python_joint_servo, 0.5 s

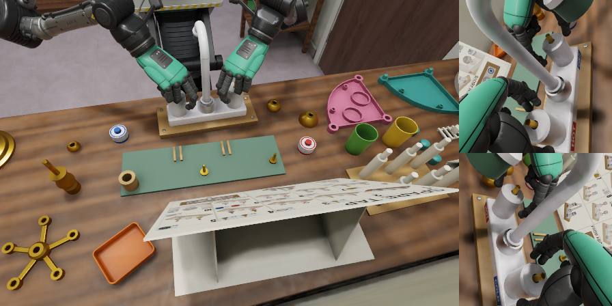R joints 39 41 -44 128 48 -76 10, 412 -45 859, 0 -1 -100, 63 78 -1, 58, tips 15 10 124, 24 84 126, 7 83 126, -10 40 66, -21 39 60. L joints 18 28 -17 130 47 -89 -14, 409 102 859, 0 0 -100, -59 81 0, 58, tips 15 -10 125, 24 -83 125, 6 -83 126, -10 -40 66, -22 -39 59. Torso joints 224. Base. Camera 887 -40 1335, -52 15 -84, 22 98 5
right.servo_j([0.683, 0.716, -0.777, 2.226, 0.839, -1.322, 0.177])
right.gripper.move(0.058)
right.move_thumb(0.015, 0.010, 0.124)
right.move_index(0.024, 0.084, 0.126)
right.move_middle(0.007, 0.083, 0.126)
right.move_ring(-0.010, 0.040, 0.066)
right.move_little(-0.021, 0.039, 0.060)
left.servo_j([0.309, 0.492, -0.290, 2.261, 0.817, -1.551, -0.242])
left.gripper.move(0.058)
left.move_thumb(0.015, -0.010, 0.125)
left.move_index(0.024, -0.083, 0.125)
left.move_middle(0.006, -0.083, 0.126)
left.move_ring(-0.010, -0.040, 0.066)
left.move_little(-0.022, -0.039, 0.059)
torso.move(0.224)
base.move(0.000, 0.000, 0.000)

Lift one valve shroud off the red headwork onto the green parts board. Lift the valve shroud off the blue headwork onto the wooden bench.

right.servo_j([0.667, 0.719, -0.780, 2.226, 0.816, -1.302, 0.183])
right.gripper.move(0.045)
right.move_thumb(0.015, 0.014, 0.124)
right.move_index(0.024, 0.075, 0.126)
right.move_middle(0.007, 0.073, 0.125)
right.move_little(-0.021, 0.039, 0.059)
left.servo_j([0.302, 0.496, -0.295, 2.256, 0.814, -1.536, -0.258])
left.gripper.move(0.044)
left.move_thumb(0.015, -0.015, 0.124)
left.move_index(0.023, -0.074, 0.125)
left.move_middle(0.006, -0.074, 0.125)
left.move_little(-0.021, -0.039, 0.059)
